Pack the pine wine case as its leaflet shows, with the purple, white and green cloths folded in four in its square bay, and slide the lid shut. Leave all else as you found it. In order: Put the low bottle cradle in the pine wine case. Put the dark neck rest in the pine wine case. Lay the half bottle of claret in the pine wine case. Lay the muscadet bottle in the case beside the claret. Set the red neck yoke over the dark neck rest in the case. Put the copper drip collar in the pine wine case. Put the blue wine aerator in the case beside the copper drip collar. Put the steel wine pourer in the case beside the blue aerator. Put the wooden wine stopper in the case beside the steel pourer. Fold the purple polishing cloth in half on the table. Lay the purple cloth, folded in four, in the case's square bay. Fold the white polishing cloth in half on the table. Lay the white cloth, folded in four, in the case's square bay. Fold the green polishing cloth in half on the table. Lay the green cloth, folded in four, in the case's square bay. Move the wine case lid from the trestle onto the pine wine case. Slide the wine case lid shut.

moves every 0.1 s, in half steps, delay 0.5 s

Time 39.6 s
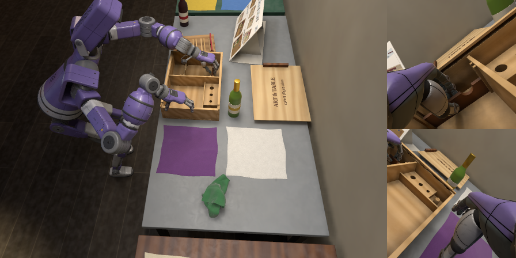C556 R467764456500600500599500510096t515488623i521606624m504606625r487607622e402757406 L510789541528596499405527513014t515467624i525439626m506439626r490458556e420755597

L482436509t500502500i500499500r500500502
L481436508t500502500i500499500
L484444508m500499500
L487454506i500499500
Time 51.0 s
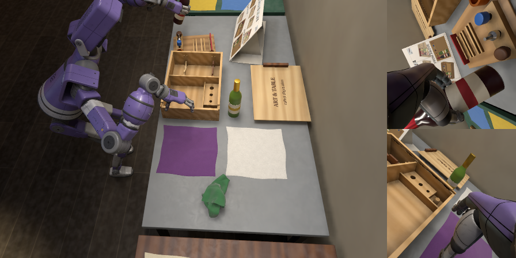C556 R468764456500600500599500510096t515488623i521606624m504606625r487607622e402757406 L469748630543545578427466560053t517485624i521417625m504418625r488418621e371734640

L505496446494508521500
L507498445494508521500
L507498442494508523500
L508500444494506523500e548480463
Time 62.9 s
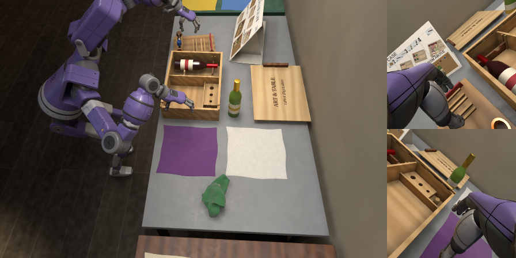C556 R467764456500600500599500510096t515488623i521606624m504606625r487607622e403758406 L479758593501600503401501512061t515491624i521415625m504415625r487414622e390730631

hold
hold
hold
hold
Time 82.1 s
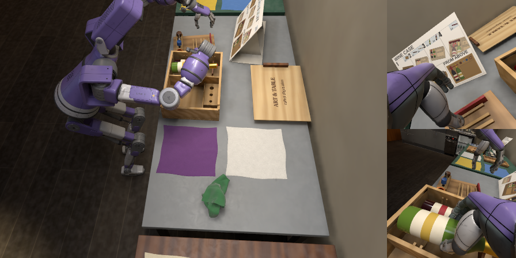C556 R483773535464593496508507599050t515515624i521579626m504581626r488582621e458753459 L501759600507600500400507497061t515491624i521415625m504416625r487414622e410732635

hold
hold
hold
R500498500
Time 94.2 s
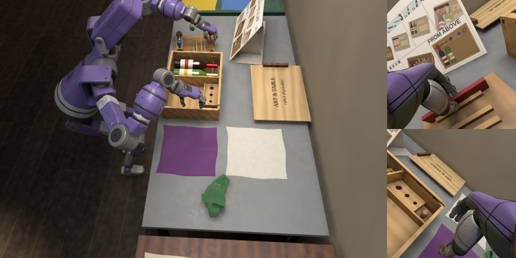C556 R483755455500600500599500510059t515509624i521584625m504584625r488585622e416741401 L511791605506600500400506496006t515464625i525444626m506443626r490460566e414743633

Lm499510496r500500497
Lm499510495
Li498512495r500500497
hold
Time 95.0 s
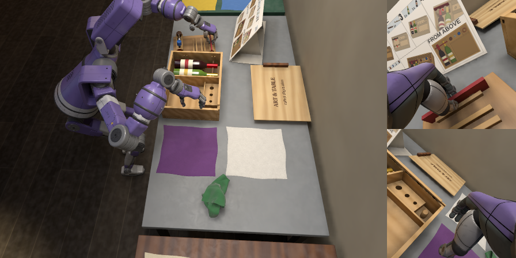C556 R483755455500600500599500510059t515509624i521584625m504584625r488585622e416741401 L511791605506600500400506496003t515462624i524444626m507444625r490460561e414743633

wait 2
L500490500r499499499
L500480500
L500466500
L500456500
L500444500
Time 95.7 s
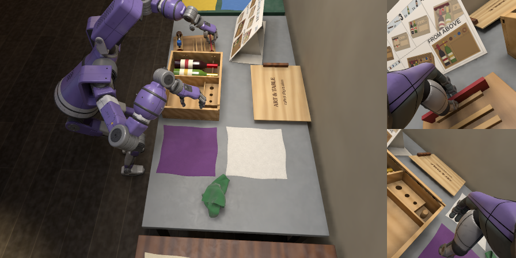C556 R483755455500600500599500510059t515509624i521584625m504584625r488585622e416741401 L511791605506600500400506496003t515462624i525444626m507444625r490458556e414743633

L500438500
L500434500
L501432497e504470495
L499434488
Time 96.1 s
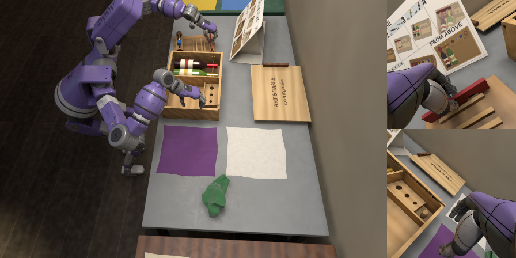C556 R483755455500600500599500510059t515509624i521584625m504584625r488585622e416741401 L511786605506600500400506496003t515462624i525445626m507444625r489457556e414741633

L499440477501502502500
L501454458
L501474444500504500500
L498488436500504500500t503479492
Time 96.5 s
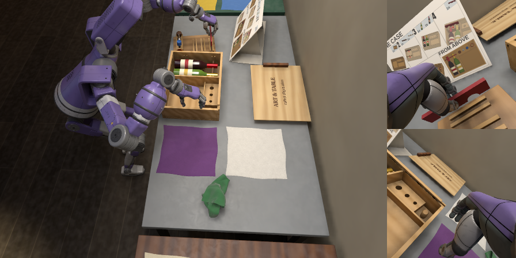C556 R483755455500600500599500510059t515509624i521584625m504584625r488585622e416741401 L511772605506600500400506496003t515462624i525445626m507444625r489457556e415736632

L499496433500504500500e523490480
L501500432500504500500e524490479
L501500432500504500500e523490477
L499500433498504501500e525494476
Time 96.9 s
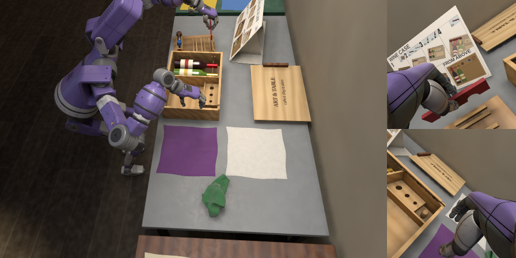C556 R483755455500600500599500510059t515509624i521584625m504584625r488585622e416741401 L511761598505600500400505498003t515462624i525445626m507444625r489457555e418732629

L499500433498504501500e526492473
Re496494498 L501498432499506498500
L500500431
L499498433500504500500
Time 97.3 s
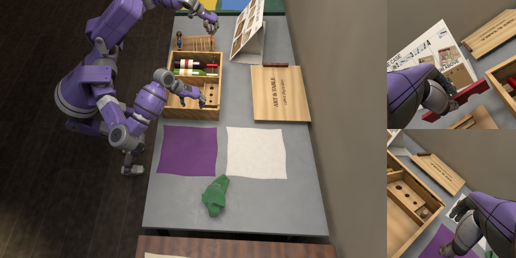C556 R483755455500600500599500510059t515509624i521584625m504584625r488585622e415741401 L511760583506600500400506501003t516462624i525445626m507444625r489457555e423729625

L500502431500504500500
L501500432500504500500
L499500433500504500500
L499500433500504500500
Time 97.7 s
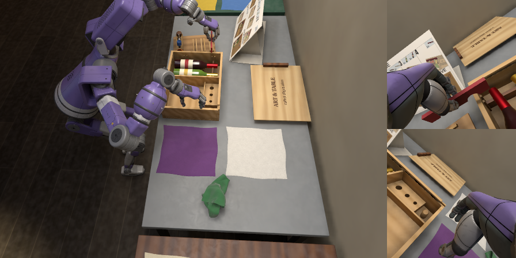C556 R483755455500600500599500510059t515509624i521584625m504584625r488585622e415741401 L510760569506600500400506504003t516462624i525445626m507444625r489457555e428727619

L499504433500504500500
L500516450500504500500
L501524468
L500526486
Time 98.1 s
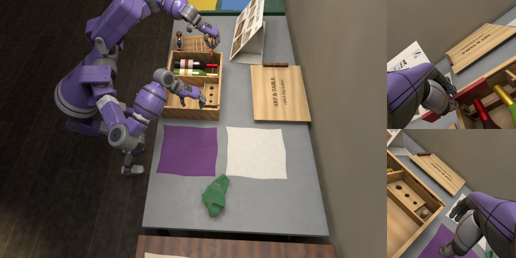C556 R483755455500600500599500510059t515509624i521584625m504584625r488585622e415741401 L510760554505600500400505507003t516462624i525445626m507444625r489457555e435727611

L501522497e500504500
L500514500
R500500500
hold
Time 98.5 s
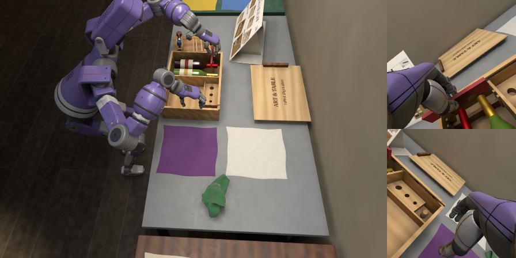C556 R483755455500600500599500510059t515509624i521584625m504584625r488585622e415741401 L510763541505600500401505510003t516462624i525445626m507444625r489457555e439728604

hold
L501502502
L501504502499500503500
L501506502499498503500
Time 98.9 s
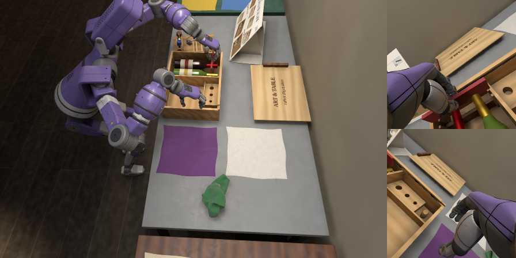C556 R483755455500600500599500510059t515509624i521584625m504584625r488585622e415741401 L510766540505600500401505510003t516462624i525445626m507444625r489457555e439728604

L503508501499498503500
L503512501
L501518502
L501518502
L501514502
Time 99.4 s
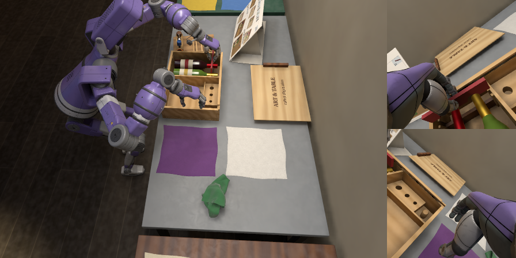C556 R483755455500600500599500510059t515509624i521584625m504584625r488585622e415741401 L510767540504600499400504509003t516462624i525445626m507444625r489457555e439729604

L500510500
L500508500
L500504500
L500502500
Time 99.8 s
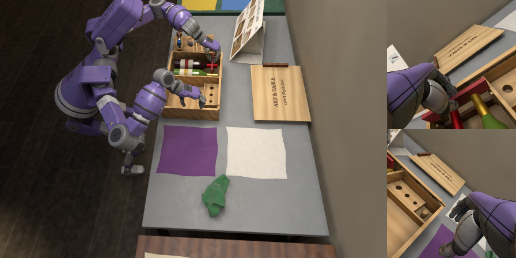C556 R483755455500600500599500510059t515509624i521584625m504584625r488585622e415741401 L511770541503600499400503509003t516462624i525445626m507444625r489457555e440730604

hold
hold
hold
L500502500t504480492i497511495
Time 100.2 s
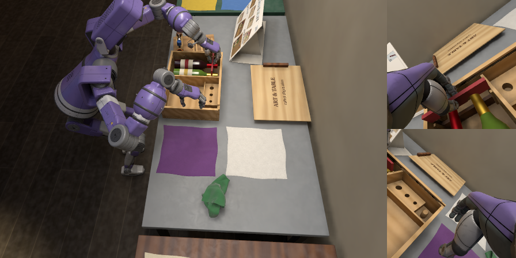C556 R483755455500600500599500510059t515509624i521584625m504584625r488585622e415741401 L511772541503600499400503509003t516462624i525445626m507444625r489457555e440731604

L500504500
L500504500
L500504500
L500506500
L500508500
L500510500
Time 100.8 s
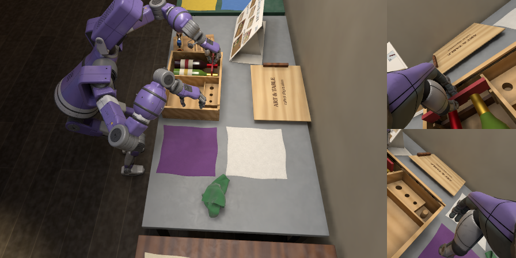C556 R483755455500600500599500510059t515509624i521584625m504584625r488585622e415741401 L511772541503600499400503509003t516462624i524445625m507444625r489457555e440732604

L500510500
L500510500
hold
hold
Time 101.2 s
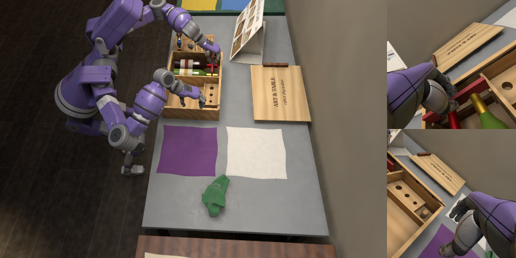C556 R483755455500600500599500510059t515509624i521584625m504584625r488585622e415741401 L511773541503600499400503509003t516462624i524445625m507444625r489457555e440732604

hold
hold
hold
L500502500
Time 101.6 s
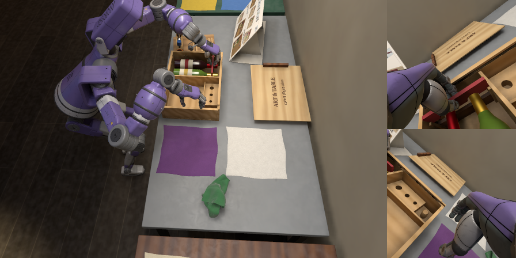C556 R483755455500600500599500510059t515509624i521584625m504584625r488585622e415741401 L511775541503600499400503509003t516462624i524445625m507444625r489457555e440733605

L500504500499500498500
L498506501501500497500
L498506501499500496500
L499506498499500496500
L499506498499500496500
L499508498499500496500
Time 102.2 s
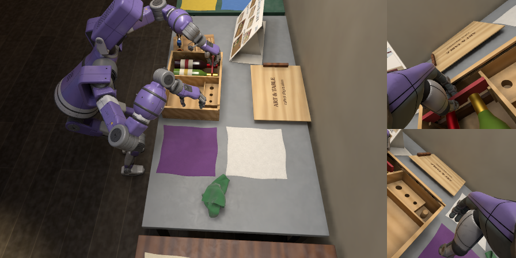C556 R483755455500600500599500510059t515509624i521584625m504584625r488585622e415741401 L511776541504600499400504509003t516462624i524445625m507444625r489457555e440734605

L500508500499500496500
L500508500499500496500
L498510501499500496500
L497512499499500496500
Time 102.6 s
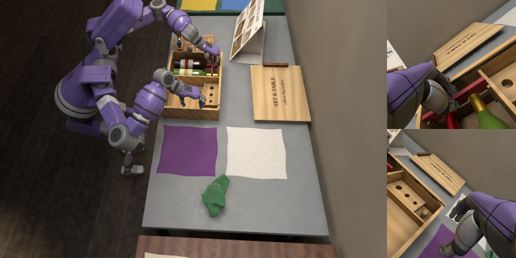C556 R483755455500600500599500510059t515509624i521584625m504584625r488585622e415741401 L511777541507600499401507509003t516462624i524445625m507444625r489457555e439735606

L500512500499500496500e498500504
L500510500
L500506500
L500506500
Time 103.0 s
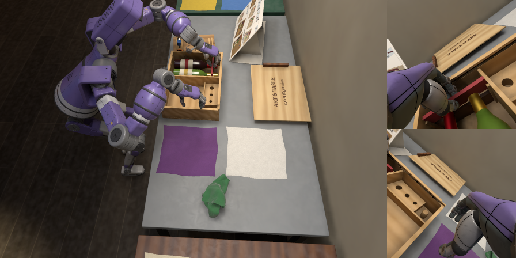C556 R483755455500600500599500510059t515509624i521584625m504584625r488585622e415741401 L510779541511599498401511509003t516462624i524445625m507444625r489457555e439736607

L500504500501500497500
hold
hold
L500502500
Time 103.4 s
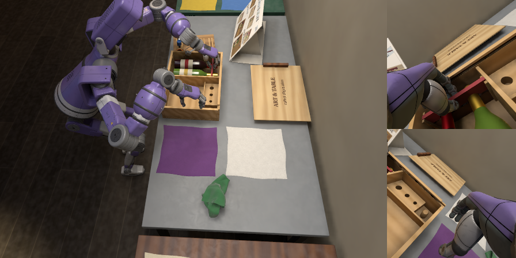C556 R483755455500600500599500510059t515509624i521584625m504584625r488585622e415741401 L510781541512599498401513509003t516462624i524445625m507444625r489457555e438737608

L500504500
L500506500
L500506500
hold
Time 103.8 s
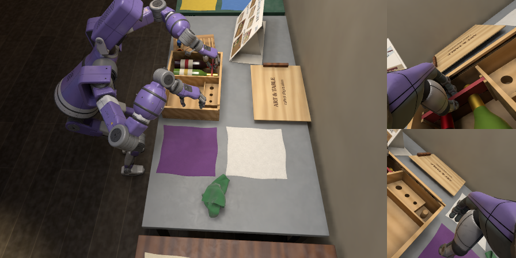C556 R483755455500600500599500510059t515509624i521584625m504584625r488585622e415741401 L510781541514599498401514509003t516462624i524445625m507444625r489457555e438737608

hold
L502508499t504470485i496516493m498514492r500500501
L502510499t506463479i495519491m498518490
L500512500t506462479i495520491
hold
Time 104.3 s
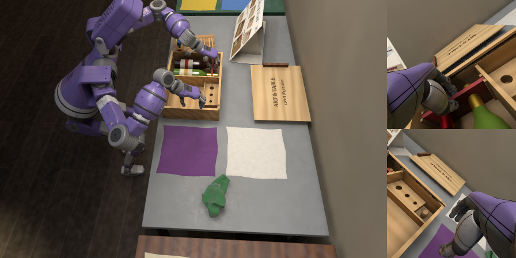C556 R483755455500600500599500510059t515509624i521584625m504584625r488585622e415741401 L510782541514599498401514509002t516462624i524445625m507444625r489457556e438737608

L502514499i494520490r500500499
Li496522489
L501512502
Li493519491
hold
L500508500
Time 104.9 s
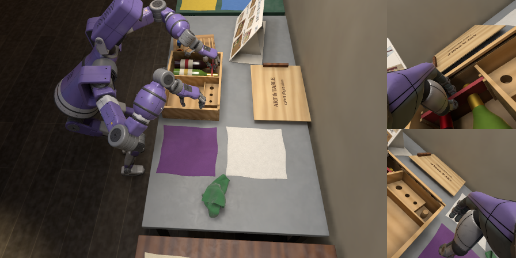C556 R483755455500600500599500510059t515509624i521584625m504584625r488585622e415741401 L510782540514599498401515509002t515461624i522444626m505444625r489457556e438738608

L500504500499500503500
L502500499
L501496497
hold
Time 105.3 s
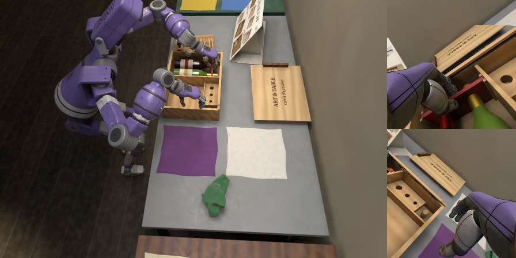C556 R483755455500600500599500510059t515509624i521584625m504584625r488585622e415741401 L510782541515599498401515509002t516461624i528445625m506445625r489457555e438738608

L500496500
Lt506462478i489520490
L500498500
hold
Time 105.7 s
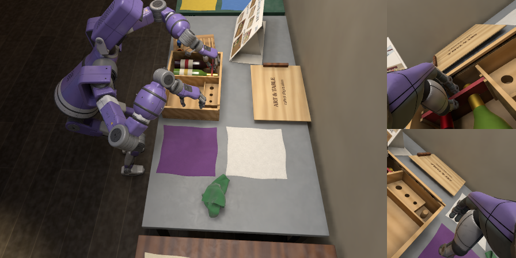C556 R483755455500600500599500510059t515509624i521584625m504584625r488585622e415741401 L511782541514599498401514508002t516462624i530446625m506445625r489457555e438737608

L500502500t508463479i493522488
L500506500
L500506500
L500504500
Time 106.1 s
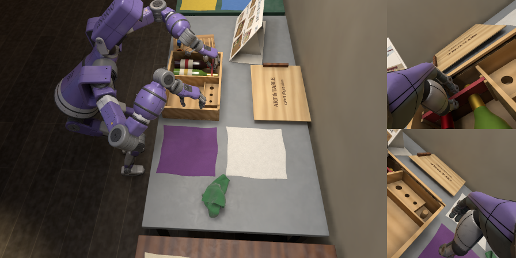C556 R483755455500600500599500510059t515509624i521584625m504584625r488585622e415741401 L511781541513599498401513508002t515461624i527445626m505444625r489457555e438737608

hold
hold
Lt504480492i497512495m500510495
Lt500501500i500501500m500501500
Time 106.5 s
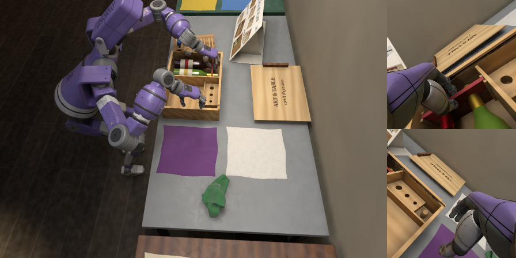C556 R483755455500600500599500510059t515509624i521584625m504584625r488585622e415741401 L510782541513599498401514509002t515461624i524445625m505444625r489457555e438738608

Li500499500m500499500
Lt500501500i500498500m500498500
Lt500501500i500498500m500498500
Lt500502500i500498500m500497500
Lt500505500i499496500m500494500r500501504
Lm500493499r501501505
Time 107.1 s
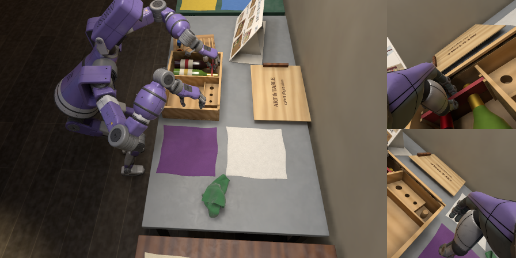C556 R483755455500600500599500510059t515509624i521584625m504584625r488585622e415741401 L510782541514599498401514509004t515463624i525444626m505444626r489457555e438738608

Lm501492499r501501505
Lt500501500r500501506
Lm501493501r500501505
Lm501493501r500501504
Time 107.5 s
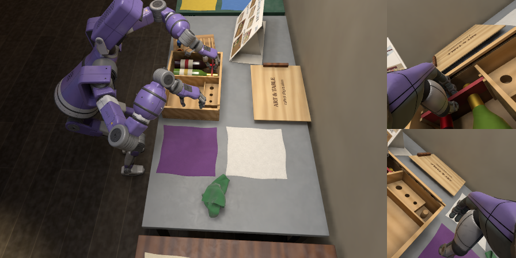C556 R483755455500600500599500510059t515509624i521584625m504584625r488585622e415741401 L510782541514599498401514509008t515465624i525441626m505442626r489457555e438738608

L504502499m501493502
Lr500500501
Lr500500501
L504492499m501494502
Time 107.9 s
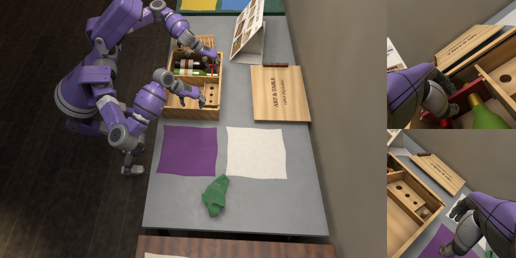C556 R483755455500600500599500510059t515509624i521584625m504584625r488585622e415741401 L510782541514599498401514508015t515468624i524438626m506439624r490459563e438738608

L502478499
L494458506
L481444518m500498501e485466517
L470438527m499505499
L466436532m499506499
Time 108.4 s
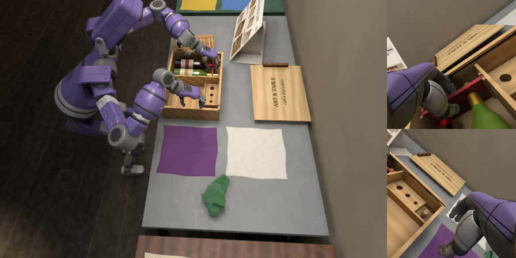C556 R483755455500600500599500510059t515509624i521584625m504584625r488585622e415741401 L510782541514599498401514508016t515468624i524438626m507436625r490460566e438738608

L471446529
L478458522
L487474513m500501500
L496490505
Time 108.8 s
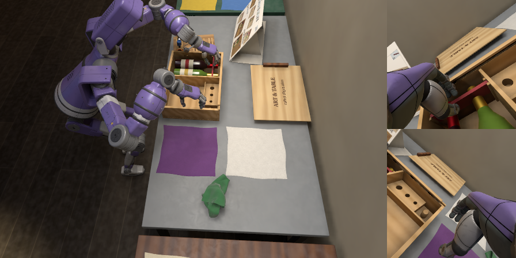C556 R484755455500600500599500510059t515509624i521584625m504584625r488585622e415741401 L507772543514599498401514509019t515468624i524438626m507432627r490460566e435732612

hold
hold
L500500500t500501500i500498500m500501499
Lt500510502i499487502m499507494
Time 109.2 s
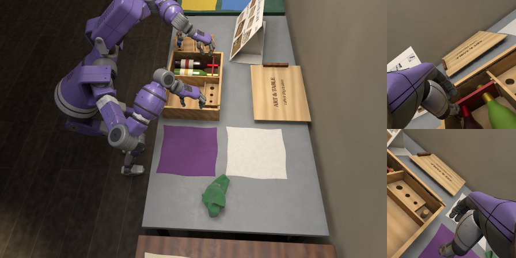C556 R483755455500600500599500510059t515509624i521584625m504584625r488585622e415741401 L502762549514599498401514509016t515468624i524438626m506437625r490460566e431728616

Lt500526502i497472502m499518476
Lt500537500i493463499m500519459
Lt500534497i493469496m501510463
Li494483495m501500474
Lm500499488
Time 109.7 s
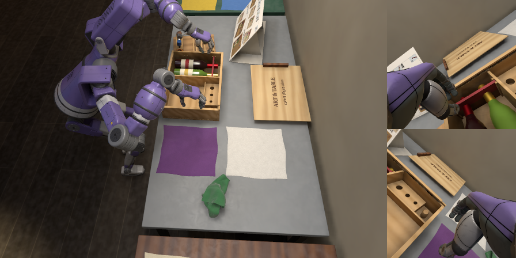C556 R483755455500600500599500510059t515509624i521584625m504584625r488585622e415741401 L501761549513599498401513509016t515469624i524437626m506439625r490460566e431728616

Lm500500494
hold
hold
hold
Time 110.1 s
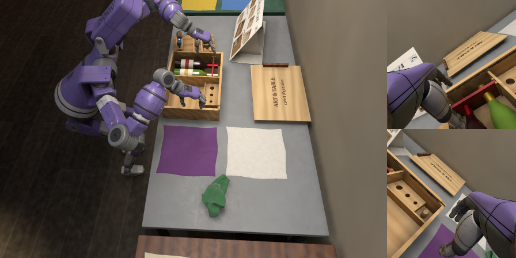C556 R483755455500600500599500510059t515509624i521584625m504584625r488585622e415741401 L501761549513599498401513509064t515506625i517398625m506458583r490460566e431728616

L493500504t500499500i500497499
L488502511t500497501i500499500
L479502516501500502500
L472502523t500494501i500502500
L464500529t500492502i500505502e471498529
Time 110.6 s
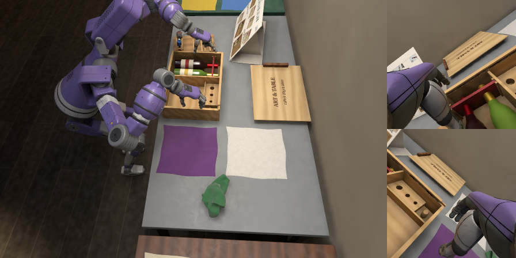C556 R483755455500600500599500510059t515509624i521584625m504584625r488585622e415741401 L501761549513599498401514509069t515512623i515399625m506457575r490460566e431728616

L459502532499500503500t500482503i500516503m500500497r500500497e464494533
L457502533t500497500i500504500m500499500r500501500e463500534
L458502535t500498499i500501499r500500501
L458504535502500503500i500496498
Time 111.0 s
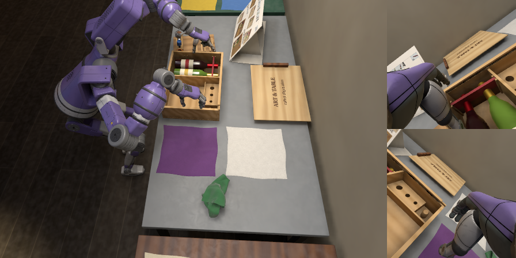C556 R483755455500600500599500510059t515509624i521584625m504584625r488585622e415741401 L497762552513599498401513509066t515508624i515399625m506457575r490460566e428729620

L456502534t500499499i500503499
L457502533499502503500
L458502535499502503500t500495500i500507500
L457502536501500504500t500490500i500506500
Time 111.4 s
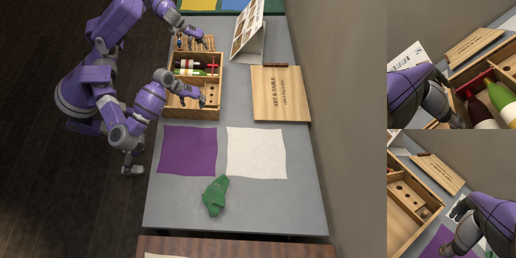C556 R483755455500600500599500510059t515509624i521584625m504584625r488585622e415741401 L489762559512599498401512509050t515498626i515409627m506456573r490460565e419729628

L456502534t500489500i500508500
L456502534t500490500
L458504535501500502500t500491500i500507500
L460508534t500492500i500505500
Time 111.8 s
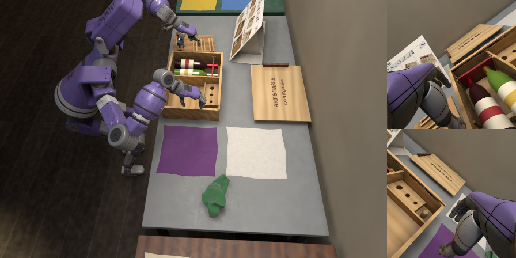C556 R483755455500600500599500510059t515509624i521584625m504584625r488585622e415741401 L480762566511599499401511509050t515498625i515410625m506456574r490460566e410731634

L459514532501502504500t500497500i500507500
L464526529t500494500i500510500
L469536523t500495500i500507500
L478546517t500496500i500505500
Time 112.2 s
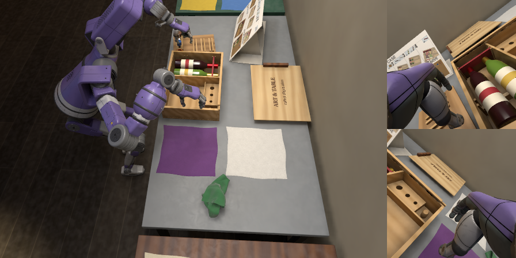C556 R483755455500600500599500510059t515509624i521584625m504584625r488585622e415741401 L470763574509600499401509509035t515486625i515418625m506456574r490460566e399733640

L488548511t500495500i500505500
L493546507t500495500
L494538506t500495500i500505500
L495530503t500494500i500505500
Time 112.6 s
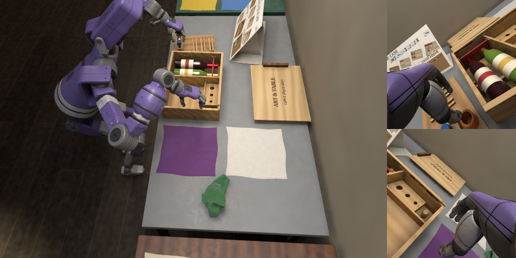C556 R483755455500600500599500510059t515509624i521584625m504584625r488585622e415741401 L462767581508600499401508510023t515480625i515427625m506456574r490460566e387736644

L497520502t500495499i500505499r500500499
L498510501t501482494i502517494m500501497r500500497
Lt500496499i500504499m500501500r500500499
Lt501488496i501511497m500500498r500500498
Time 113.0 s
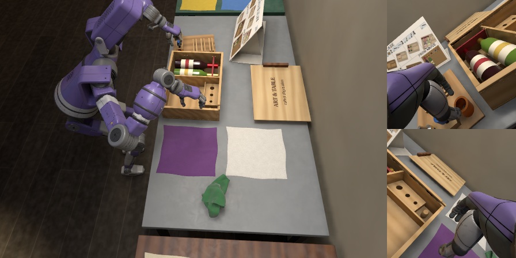C556 R483755455500600500599500510059t515509624i521584625m504584625r488585622e415741401 L459777583507600499401507510015t515474625i516433625m506456574r490460566e383740645

Lt502484493i503514494m500500497r500500497
Lt500507502i499493502m500500501r500500501
Li498490503m500500502
Li498491503m500500503r500500503
